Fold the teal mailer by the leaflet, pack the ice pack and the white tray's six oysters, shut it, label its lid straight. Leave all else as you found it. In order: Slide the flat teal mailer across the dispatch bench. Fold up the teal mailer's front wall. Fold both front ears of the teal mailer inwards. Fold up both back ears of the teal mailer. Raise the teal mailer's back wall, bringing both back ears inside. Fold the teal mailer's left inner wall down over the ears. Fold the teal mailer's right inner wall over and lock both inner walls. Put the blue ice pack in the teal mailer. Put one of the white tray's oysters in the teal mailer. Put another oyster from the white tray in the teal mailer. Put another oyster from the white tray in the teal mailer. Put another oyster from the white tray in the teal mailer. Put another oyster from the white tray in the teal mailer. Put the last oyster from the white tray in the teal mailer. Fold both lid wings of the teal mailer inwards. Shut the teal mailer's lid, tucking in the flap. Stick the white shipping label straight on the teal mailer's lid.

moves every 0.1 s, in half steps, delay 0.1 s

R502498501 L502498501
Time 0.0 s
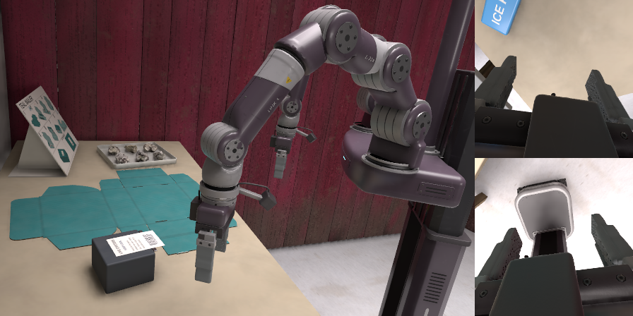C517 R548600546501600500522500598094e566475547 L499598398500600500521500598094e540490424

B501498502
B502492507
B505483515
B508475523
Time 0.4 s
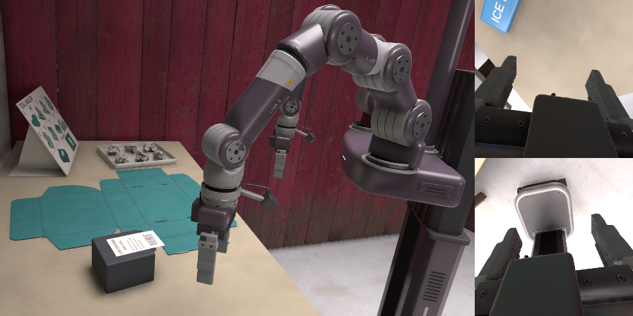C517 R547600547501600501520499598094e565475548 L500598398501600500519500598094e541490424

B511468530
B513461536
B515454542
R501500502 B517449547
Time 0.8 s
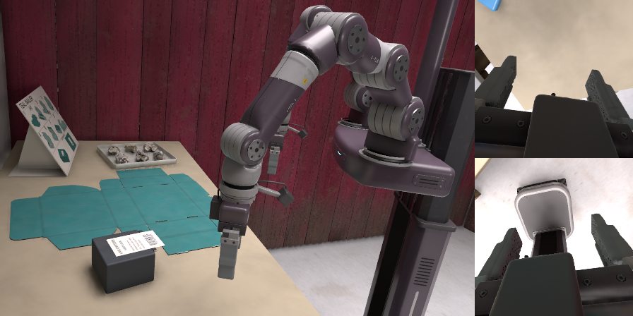C517 R541600556501600500511500599094e559475558 L509598403501600500510500600094e546490432

B519443552
B520441555
B522437559
L501498502 B523435561
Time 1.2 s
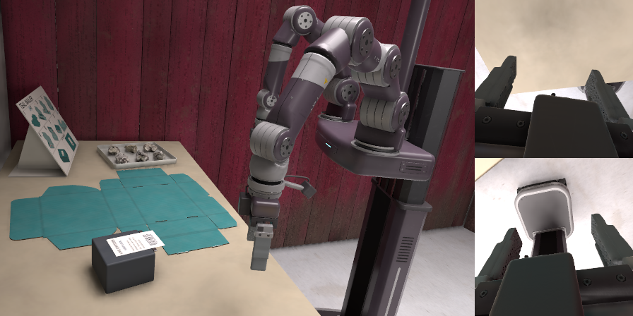C517 R529600568501600500494500600094e548475572 L523598412501600500493500600094e554490446

B523434561
B523434561
B523436559
B522439557
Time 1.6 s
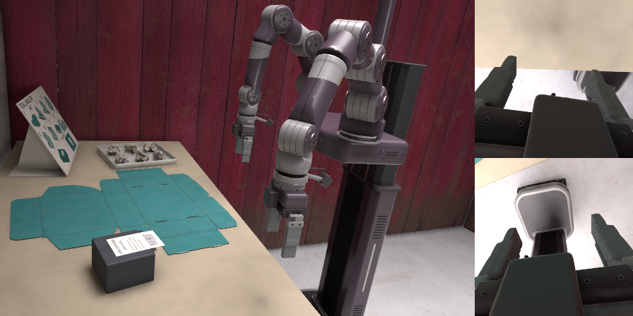C517 R513600580501600500476500597094e531475587 L536598426501600500475500597094e561490465

B521440555
B518446550
B517451546
B515455542
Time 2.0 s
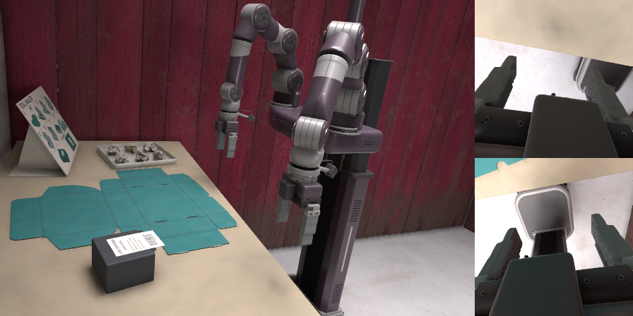C517 R498600588501600500461500592094e514475598 L545598439501600500460500591094e563490482

B512462535
B510469528
B507477521
B505485514
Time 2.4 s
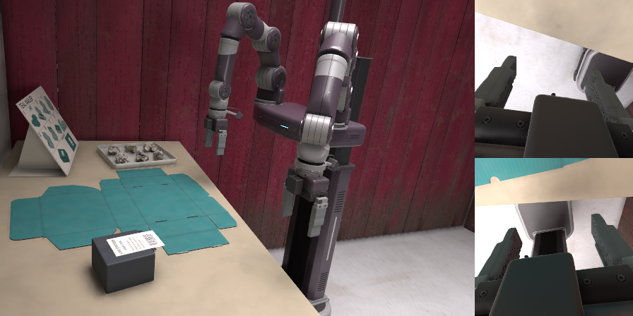C517 R487600591501600500451500587094e501475603 L549598448501600500451500587094e563490493

hold
hold
hold
hold
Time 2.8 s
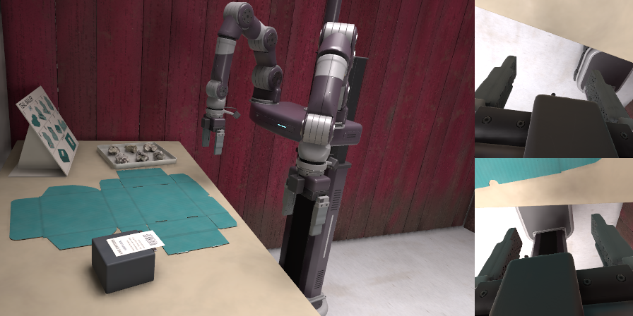C517 R486600591500600501450500587094e498475604 L550598449501600500449500586094e563490496

hold
hold
R499502504 L499500504
R501510502e500512500 L501510502e501514498
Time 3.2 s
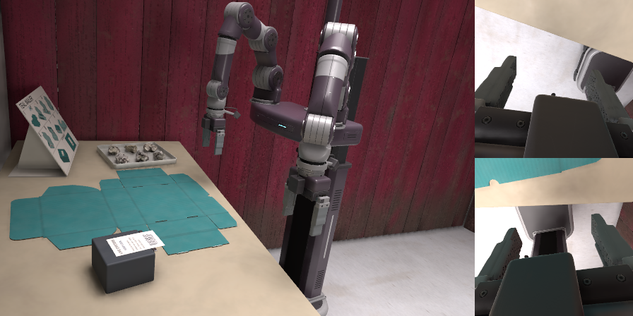C517 R486600591500600501450500587094e498475604 L550598449501600500449500586094e563490496

R502524501e502526501 L502524501e500528500
R502538501e500540500 L501538502e500540500
R499550502e495550495 L501548502e499548498
R499552504e495550495 L501548502e499548496
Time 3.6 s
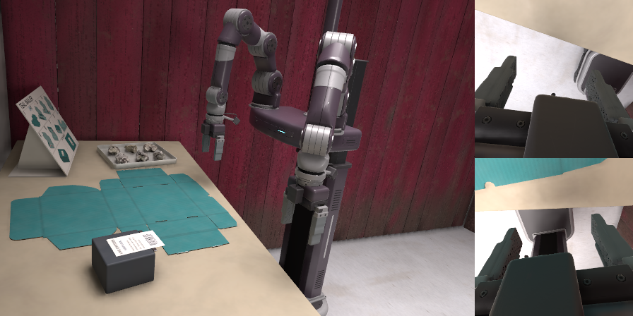C517 R486607591500600501450500587094e498480604 L550605449501600500449500586094e563495495

R501544502e499544498 L499542502e501544498
R501536502e502538501 L499536502e500540500
R501536502e500538500 L501536502e500540500
R501538502e500540500 L501538502e500542500
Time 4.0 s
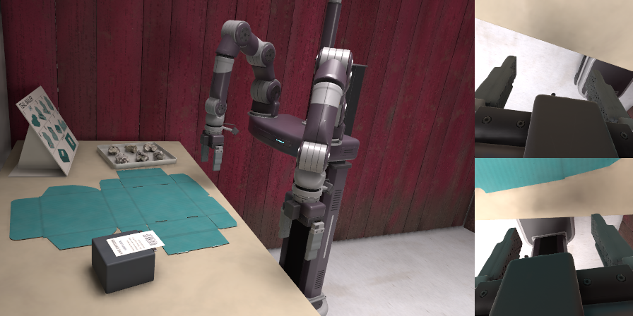C517 R486617591500600501450500587094e498490603 L550615449501600500449500586094e563505495

R499538502e500540500 L499536502e500540500
R499538502e500540500 L499536502e500540500
R501532502e503534503 L501528502e501536502
R501518502e507522506 L501516502e501524504
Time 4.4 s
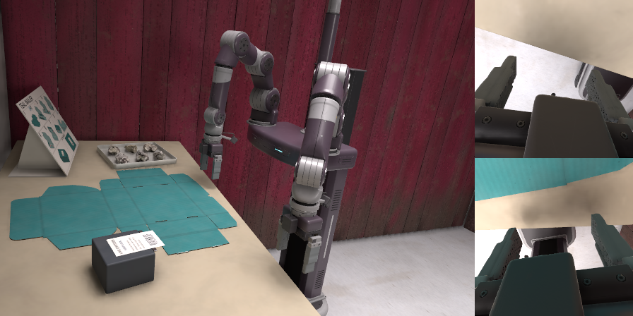C517 R486625591500600501450500587094e498499603 L550624449501600500449500586094e563514495

hold
hold
hold
hold
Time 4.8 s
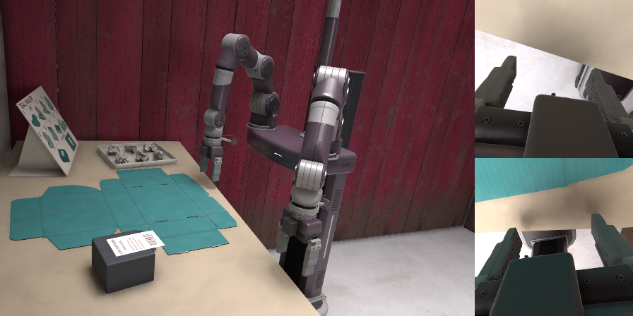C517 R486627591500600501450500587094e499502604 L550625449500600500449500586094e563517496

hold
R489498493 L489496534508494502500
R478496480 L474496566518486503500
R469496469 L464494590526480505500
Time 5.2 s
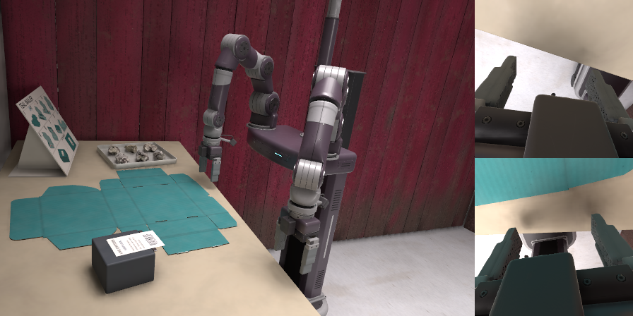C517 R484627590500600501450500587094e498502604 L548625454500600505446496584094e563516496

R460496462498502501500 L458494605529478506500
R457496460 L455492612532476504500
R456496457 L456492617536476505500
R456496455 L457492613535476507500
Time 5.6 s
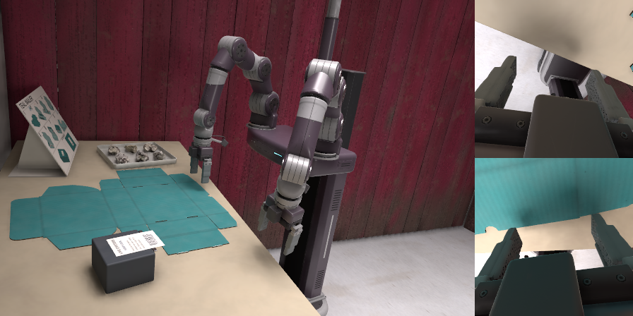C517 R477626582500600500451500587094e496504601 L540624473495597522435480573094e559513500

R456496455498500501500 L457492613535474507500
R456494455 L457490613533472507500
R456494457 L459490615534472505500
R456494457497502503500 L459488615534470505500
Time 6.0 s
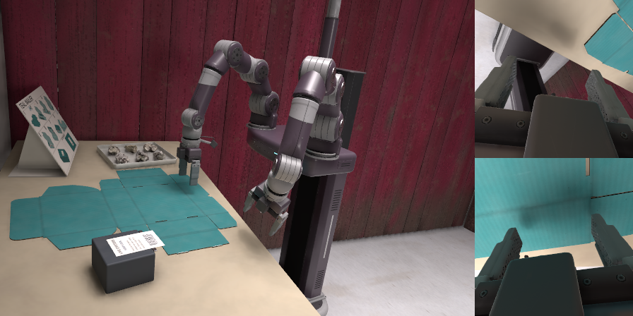C517 R466625571500600500451500587094e493508598 L529622500483587546423459549094e555512504

R454496457 L459488613534466505500
R456496457 L460486609530464504500
R456496455 L461484608529460501500
R456494455 L463482608525454498500
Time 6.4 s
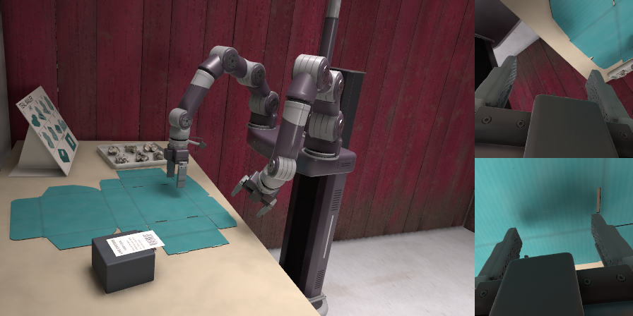C517 R456625561499600499452501588094e489514594 L520620524467575558415450517094e552511509

R458494458498500501500 L465484607518450496500
R458496458497502503500 L471488602508442494500
R459496460 L481496594499436487500
R467496468 L498502576486440482500
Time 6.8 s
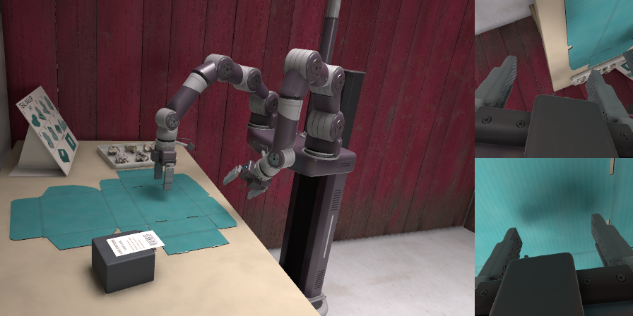C517 R447624552498600498452501588094e486521591 L513618543451571551414453482094e548508521

R475496477 L512506555478448480500e500470622
R487498486 L515504531485468488500
hold
hold
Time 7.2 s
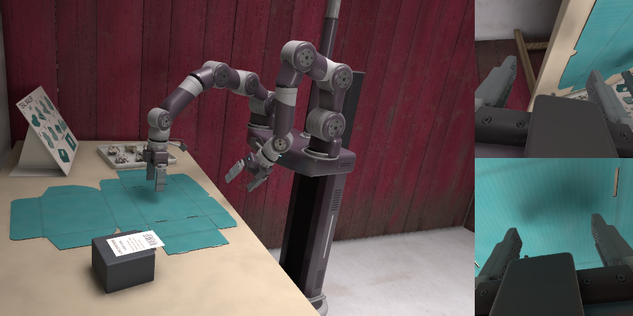C517 R442624546498600498452501588094e483527588 L514619556446581522420459456094e547502543

hold
hold
hold
R501496504 L501498504
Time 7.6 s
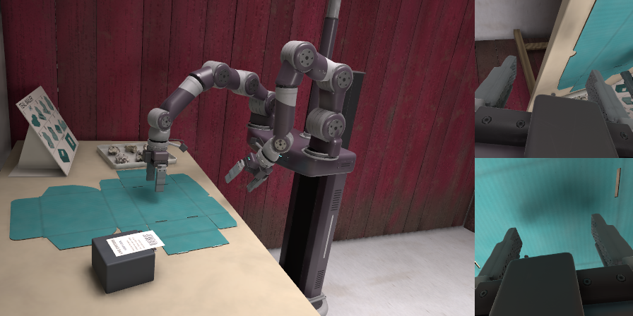C517 R442624546498600498452501588094e483527588 L514619555446581523420459456094e548502543

hold
R501496502 L501498502
hold
hold
hold
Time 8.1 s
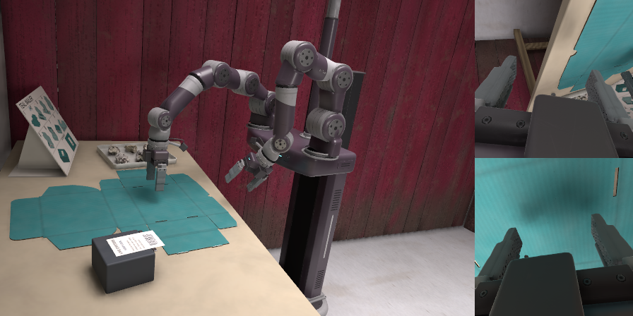C517 R442624546498600498452501588094e483527589 L514619556446581523420459456094e548502544

R502526499501500498500 L502504501
R502550499503500497500 L502512501
R502550499503500497500 L502518501
R500536500 L502520501
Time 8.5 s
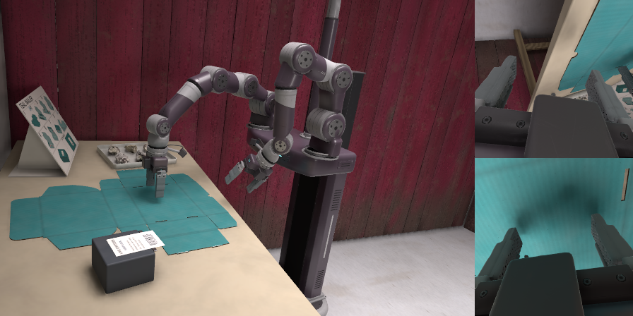C517 R442631546500600499452500588094e482532587 L514621556446581523420459456094e547504543

R502518501 L502522501
R505504503 L502524501
R522504512 L502526499
R539504523 L499524498
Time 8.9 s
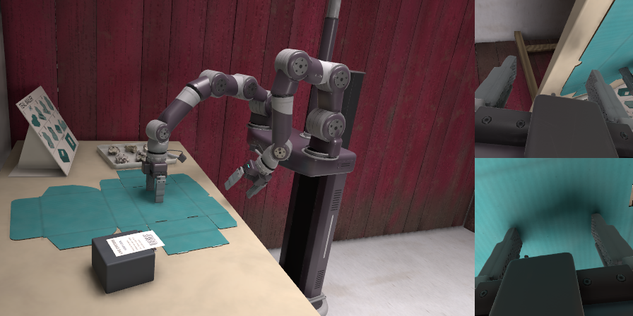C517 R442634546499600499452500588094e482535586 L514626555446581523420459456094e544509542

R552504529 L498520499498500499500
R558504532 L500516500
R557504534 L500512500
R557504534 L498512499
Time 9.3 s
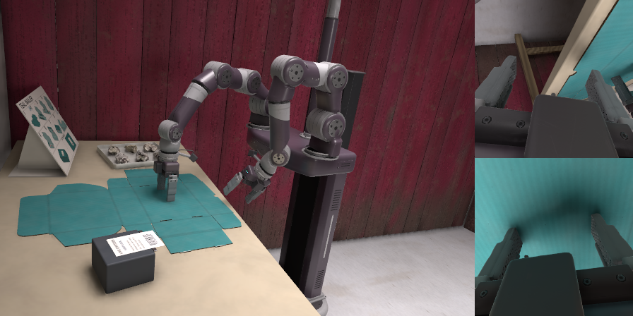C517 R452634551499600499452500588094e486527587 L513631555447582522420459456094e541514540

R554504529 L496512499
R549504527 L498510499
R532504519 L500506500
hold
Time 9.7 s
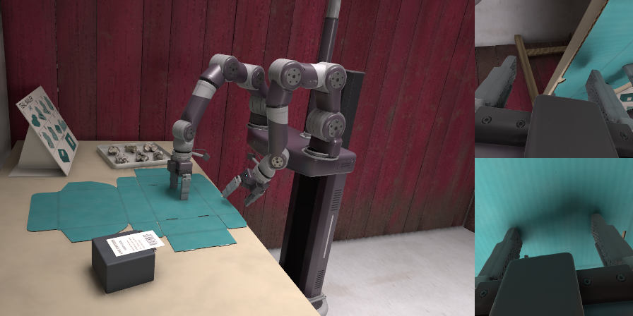C517 R461634556499600499452500588094e490521589 L513633554447581522420459457094e539517539

hold
R501504502
hold
hold
R501508502
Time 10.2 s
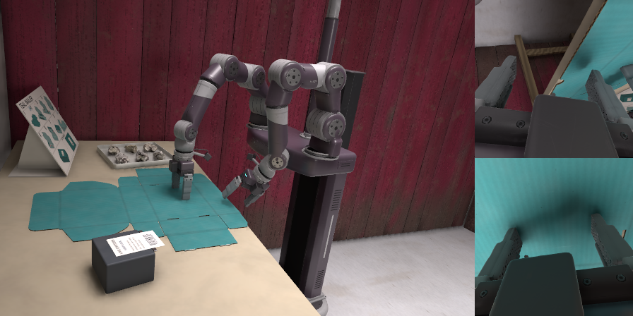C517 R463634557499600500452500588094e491520589 L513633554447582522420459457094e539517539

R501512502
hold
R503512503
R513512512500494500500
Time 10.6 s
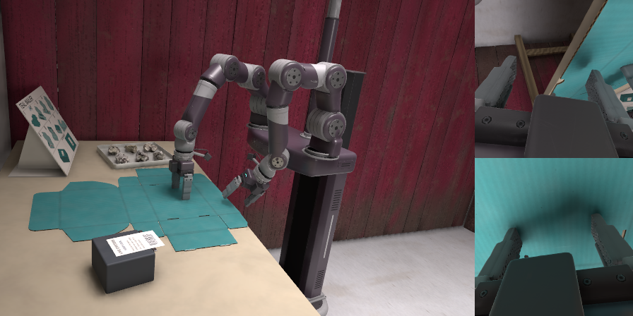C517 R463634557500600500452500588094e490520589 L513633554447582522420459457094e539517539

R528512520500488500500
R536512526501484498500
R535512526501484498500
R522512518
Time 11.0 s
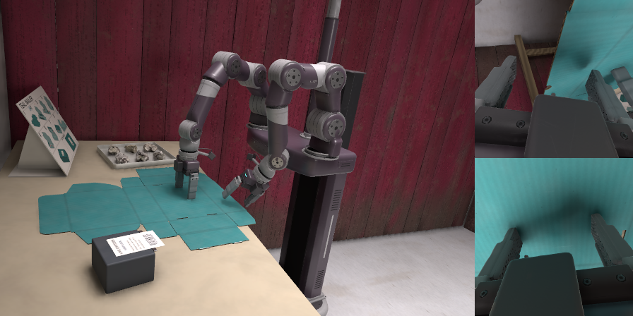C517 R468634560500600500445500583094e492518590 L513633554447582522420459457094e539517539

R511512511
hold
hold
R494498498501502498500 L490500497
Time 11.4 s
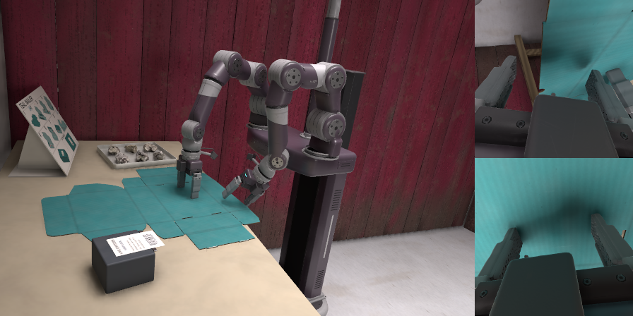C517 R469634561499600500443500582094e493517590 L513633554447582522420459456094e539517539

R480486489500506500500 L479502492
R459486475498512501500 L475504491500498500500
R454496471498516499500 L477502492
R468512479 L478502490
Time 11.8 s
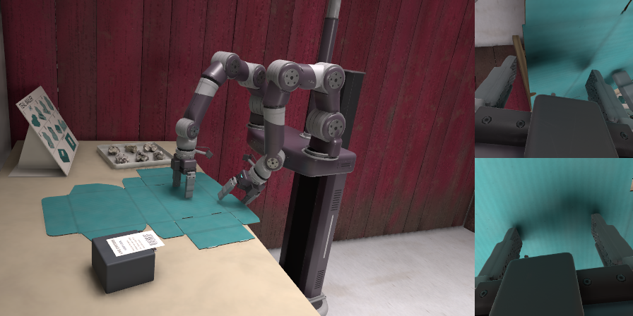C517 R463632558500600500448500585094e491518590 L509634553447582522420460456094e538518539

R486520492500504500500 L480502490500498500500
R498514499 L489488495
R500514500 L496474499
L496468499
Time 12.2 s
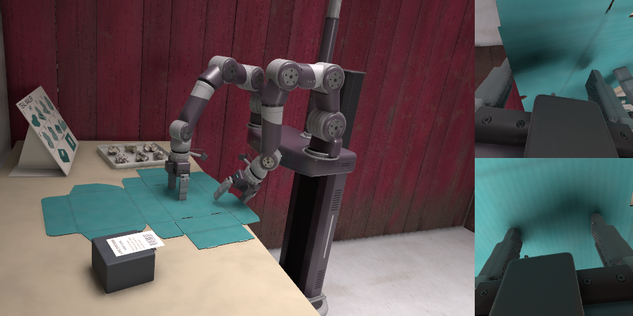C517 R460634555500600500451500587094e489522588 L505633551446582522420460455094e537517539

L494468498502500501500
L490468497
L489466495501500498500
L483460493503500497500
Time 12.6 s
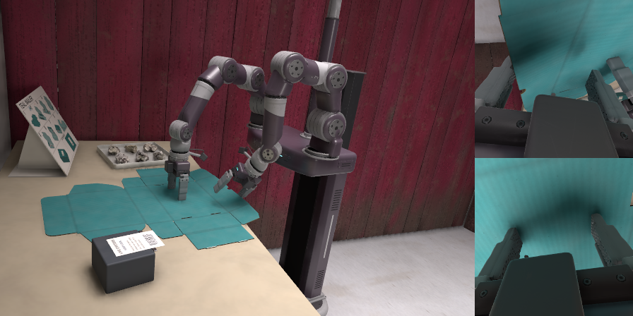C517 R460634555500600500451500587094e489523588 L505627550447582522420460455094e540511540

L475458491505500495500
L468460487504500493500
L461464481504500493500
L460470481505500495500
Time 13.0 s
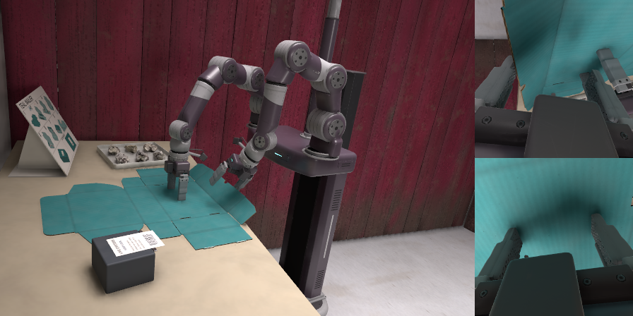C517 R459634555500600500451500587094e489523588 L500618548452584525418467454094e542503540

L460478481505498495500
L473488486
hold
L494498498
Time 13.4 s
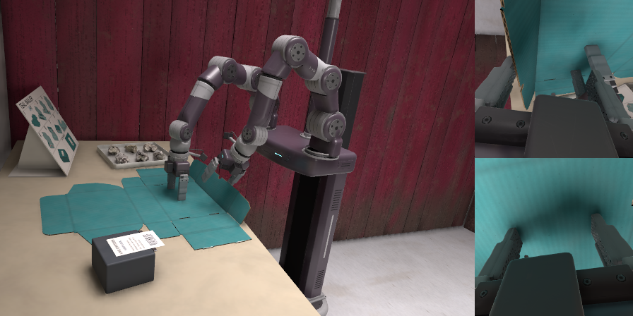C517 R459634555500600500451500587094e489523588 L494615545456585528416472453094e539499538

hold
L492498498498500501483
L476502487501502498500
L459508477503504495463
L457520476
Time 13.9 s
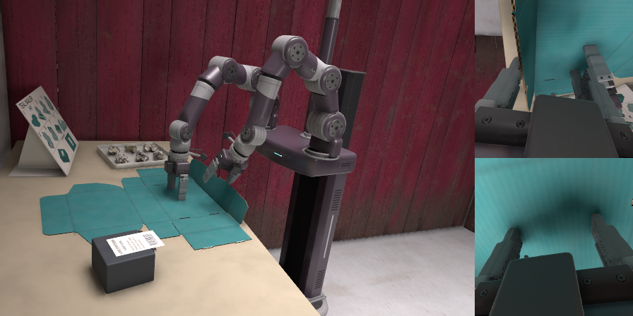C517 R459634555500600500451500587094e489523588 L493615544456585528416472454078e538500538

L460530479500500500491
L463540482
L465544482
L478530490
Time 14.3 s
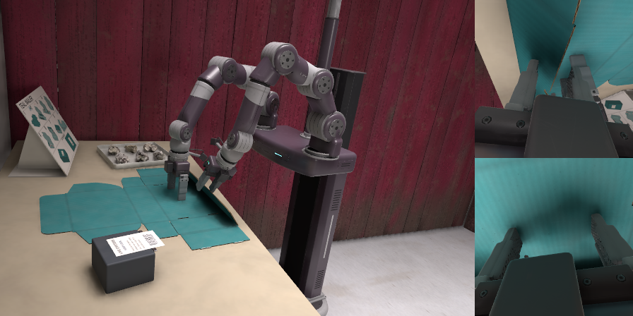C517 R459634555500600500451500587094e489523588 L484621539459586530415475454040e531506533

L494514498
L512494507
L532470519
L549448527
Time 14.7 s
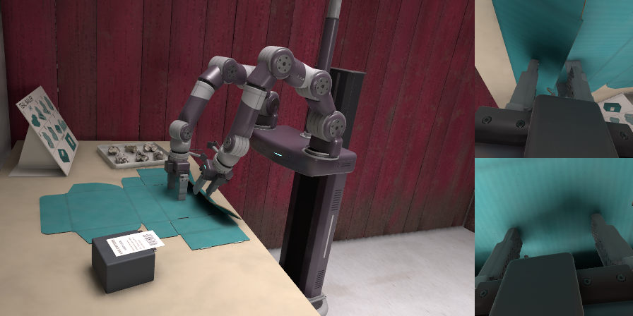C517 R459634555500600500451500587094e489523588 L484622539459586530415475454040e530508533

R505508505 L555434527
R507484512 L551422510497500497500
R509454521 L551420487492500490497
R506420522498502501500 L567452450484498475500
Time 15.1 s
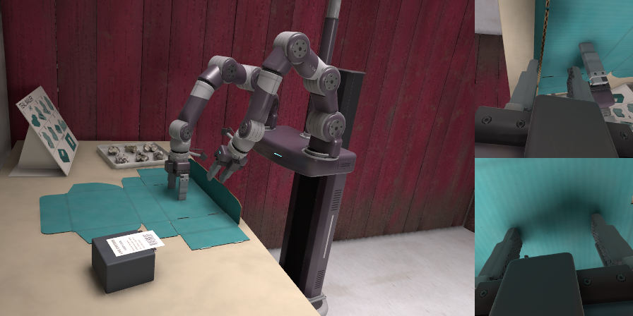C517 R460633556500600500451500587094e489521589 L494609542459587528415474454040e542494539

R509404527499506502495 L584490417477494463500
R512404539500518500500 L589510400474494458500
R515414554501534498485 L585514399474494458500
R518444579501562498500 L575510412475494462500
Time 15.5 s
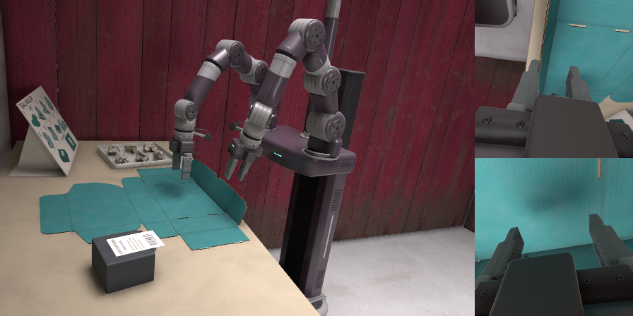C517 R462614562499600499457501590089e495506598 L510604527479597514412488455037e550486538

R523474601501590498485 L559506433479496472497
R525490608501602498500 L535502464488498482500
R523496608501604498486
R523498608501604498500
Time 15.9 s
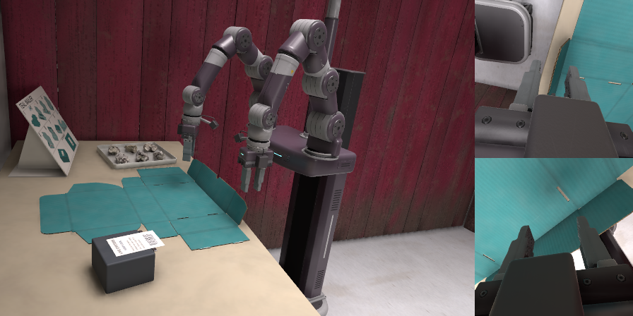C517 R466606581499600499516502599059e500495611 L522605512499600501412500453034e550487534

R524500606501602498490
R521500593502588499500
R517500575502572499500
R511500542502542499500
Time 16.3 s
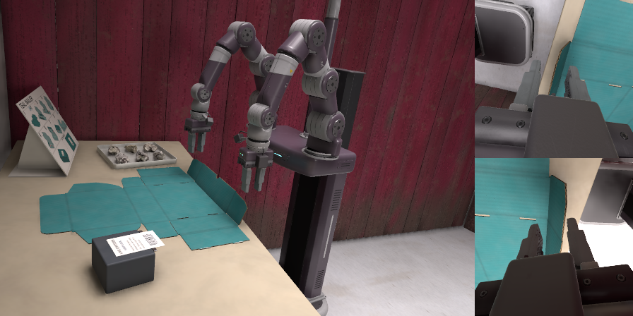C517 R470606603500600499578501563035e503490622 L523605512500600501412500453034e550487534

hold
hold
hold
R501498502
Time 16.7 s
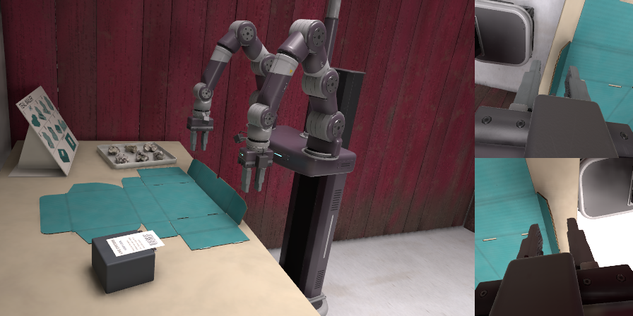C517 R472606608500600499588500547035e503489625 L522605512500600501412501453034e550487534

hold
R501512502500500500496 L502508501500502500497
R500536500500498500500e469520483 L498524499500504500500
R498552499500496500495e458528478 L496538499499504502500
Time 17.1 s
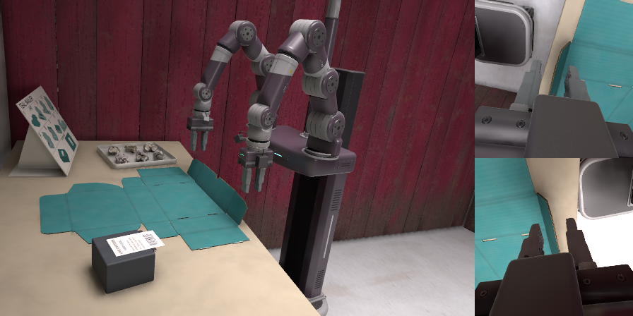C517 R472607608500600500588500547031e503489624 L523606512500600501412501453031e549488534

R498556499499496502500e456534478 L494542498498506501500
R499544502499498502494 L496542499498506499495
R501518502 L498538501500506500500
R489502493500482500494 L499528502499504502494
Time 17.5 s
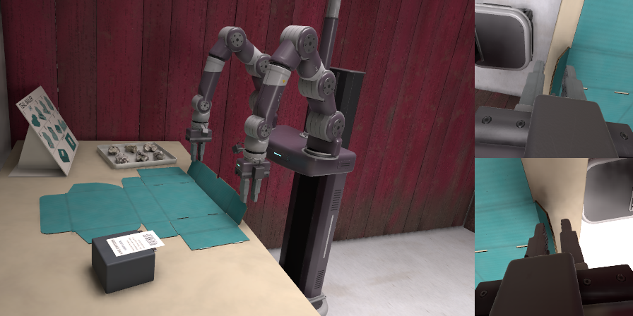C517 R471619608500600500587500549020e494496620 L521615511500600500410500457026e543493529

R469496475500452500500 L500512500
R453498458500424500495 L486502496500518500494
R447500442499406502500 L460498487500548500500
R452500431499398502497 L438498485500574500495
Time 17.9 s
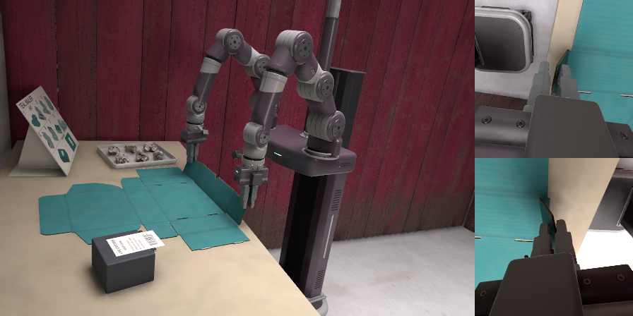C517 R465619603500600500566500575009e491498617 L520619511500600500407500463014e540496527

R462500426502396501500 L423498492500592500500
R480502426502394501497 L417498503500602500497
R500500430499396502500 L418498513499604502500
R517498436499396502500 L430498529499604502497
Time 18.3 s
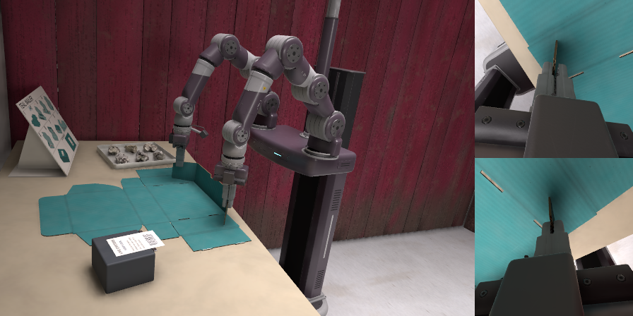C517 R456619587500600501494499600003e489503609 L503619509501600500404501528005e533501529

R533498438499396502500 L443498543499604502500
R546498446498396499500 L456498555499604502500
R556498455498398499504 L468500564499604502500
R565498466498398499500 L483500572500604500500
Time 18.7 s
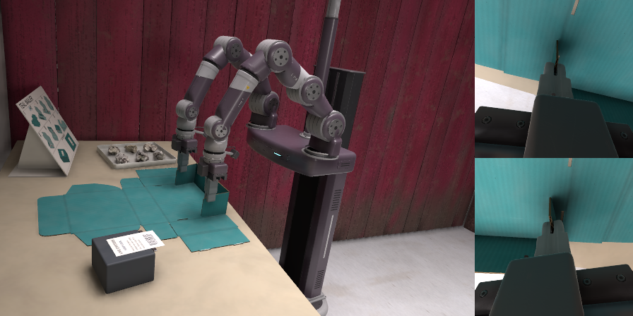C517 R462619575499600501424499565002e493505602 L490619517500600500453501588002e527504534

R570498477499400498500 L497500574502602501504
R568496487499408498504 L511500573502598501500
R561496496497418497500 L523498570502598501504
R544496497497442497500 L530498566504594501504
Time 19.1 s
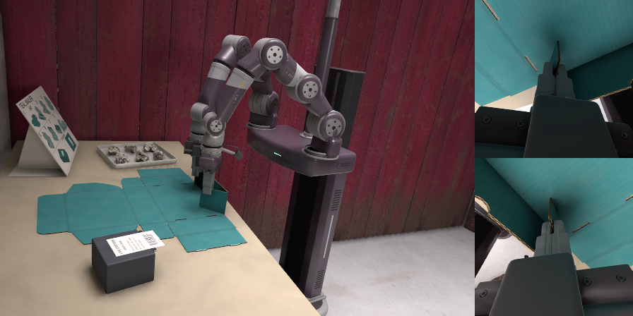C517 R476619570499600502400499494003e500503598 L489619531501600498531502595006e525502543

R524496494497472497500 L531498556506582502504
L523498537504556501504
R503500497496498499500 L512498518504526501504
R492498500496516499500
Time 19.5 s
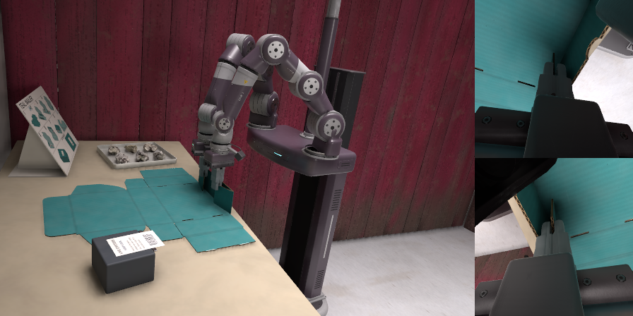C517 R481619570499600501405500468004e503501598 L496619541501600499580500560003e527499549

R475498500496544499500 L499498504501502502500
R457498505496574499500 L496498499501488502500
R443498518498592499504 L490498489500464500500
R441500534500600500500 L485498477501440498504
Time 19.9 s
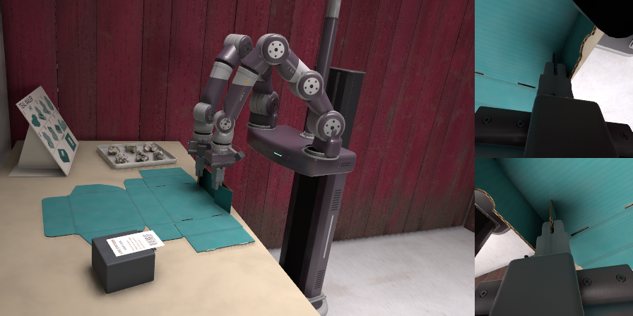C517 R476619570500600500400500499002e500502599 L495619542499600500579501561002e527499549

R441500549500602500500 L485498469501422498500
R450498555500594500500 L489498462500416500500
R462498556502584501500 L494498459500412500500
R475488545502562501522 L505498458500412500504
